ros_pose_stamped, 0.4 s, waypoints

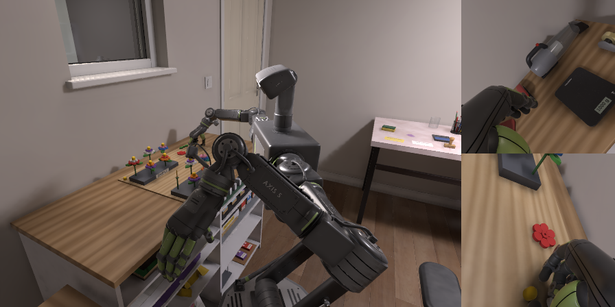R 336 -642 20, 1 0 -100, 92 38 1, 13, tips 17 27 107, 17 67 107, 6 44 74, -10 40 66, -21 39 59. L 335 454 237, 0 0 -100, -77 -64 0, 96, tips 15 12 123, 21 -106 124, 4 -106 125, -13 -107 122, -28 -104 102. Base. Camera 297 882 637, -10 -91 -40, -99 10 1
right_pose: {position: {x: 0.3356, y: -0.6417, z: 0.0204}, orientation: {x: 0.556, y: 0.831, z: 0.002, w: 0.002}}
right_gripper: {position: 0.0133}
right_thumb: {thumb_x: 0.0169, thumb_y: 0.0270, thumb_z: 0.1069}
right_index: {index_x: 0.0175, index_y: 0.0670, index_z: 0.1074}
right_middle: {middle_x: 0.0057, middle_y: 0.0436, middle_z: 0.0739}
right_ring: {ring_x: -0.0096, ring_y: 0.0398, ring_z: 0.0657}
right_little: {little_x: -0.0211, little_y: 0.0394, little_z: 0.0592}
left_pose: {position: {x: 0.3345, y: 0.4537, z: 0.2368}, orientation: {x: -0.906, y: 0.424, z: 0.000, w: 0.002}}
left_gripper: {position: 0.0960}
left_thumb: {thumb_x: 0.0150, thumb_y: 0.0120, thumb_z: 0.1231}
left_index: {index_x: 0.0211, index_y: -0.1056, index_z: 0.1242}
left_middle: {middle_x: 0.0040, middle_y: -0.1062, middle_z: 0.1253}
left_ring: {ring_x: -0.0126, ring_y: -0.1069, ring_z: 0.1215}
left_little: {little_x: -0.0282, little_y: -0.1044, little_z: 0.1022}
base: {forward: 0.0000, left: 0.0000, turn_left: 0.000}

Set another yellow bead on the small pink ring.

right_pose: {position: {x: 0.3358, y: -0.6423, z: 0.0034}, orientation: {x: 0.559, y: 0.829, z: 0.000, w: 0.001}}
right_gripper: {position: 0.0128}
right_thumb: {thumb_x: 0.0170, thumb_y: 0.0270, thumb_z: 0.1069}
right_index: {index_x: 0.0174, index_y: 0.0674, index_z: 0.1072}
right_middle: {middle_x: 0.0057, middle_y: 0.0437, middle_z: 0.0738}
right_ring: {ring_x: -0.0097, ring_y: 0.0398, ring_z: 0.0658}
right_little: {little_x: -0.0208, little_y: 0.0394, little_z: 0.0593}
left_pose: {position: {x: 0.3344, y: 0.4538, z: 0.2368}, orientation: {x: -0.906, y: 0.424, z: 0.000, w: 0.001}}
base: {forward: 0.0001, left: -0.0001, turn_left: 0.000}
